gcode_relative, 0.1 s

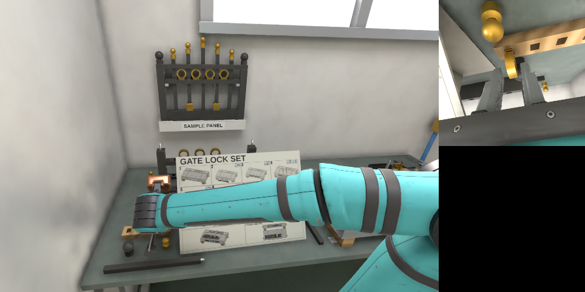R 489 210 65, 61 -22 -76, 34 94 -1, 25. Base. Camera -70 323 615, 78 -44 -44, -47 -88 3

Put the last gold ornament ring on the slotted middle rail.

G91 G1 X1.6 Y-0.5 Z-2.0
